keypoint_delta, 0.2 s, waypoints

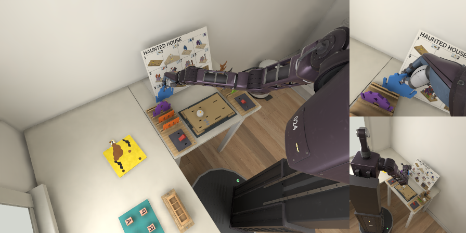R -27 745 614, -36 93 -7, -49 -12 86, 0, tips 12 31 104, 20 42 105, 5 43 104, -8 34 48, -18 35 43. Base. Camera 921, 3 86 51, 100 -3 0

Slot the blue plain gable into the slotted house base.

R610495494499503507495499515t506536477i493480489m498484490r500500500l500500500 B500500500
